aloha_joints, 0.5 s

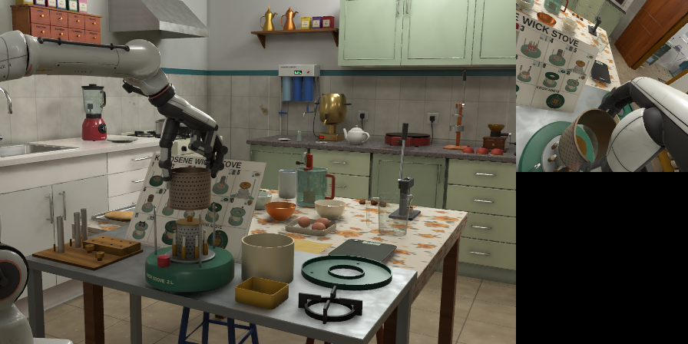R joints 34 -14 105 -29 63 4, 464 -295 278, 1 0 -100, 63 -78 1, 96, tips 23 7 177, 34 124 178, 9 123 178, -15 60 80, -31 59 72. Torso joints 359. Base. Camera -844 -562 483, 99 8 -15, 8 -100 1
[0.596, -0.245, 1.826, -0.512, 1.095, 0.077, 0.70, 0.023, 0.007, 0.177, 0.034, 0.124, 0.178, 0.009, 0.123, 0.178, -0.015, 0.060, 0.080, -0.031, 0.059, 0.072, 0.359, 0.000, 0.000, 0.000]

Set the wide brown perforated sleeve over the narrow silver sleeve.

[0.593, -0.248, 1.863, -0.508, 1.069, 0.095, 0.60, 0.023, 0.023, 0.177, 0.033, 0.118, 0.178, 0.009, 0.115, 0.177, -0.015, 0.061, 0.079, -0.030, 0.059, 0.072, 0.359, 0.000, 0.000, 0.000]
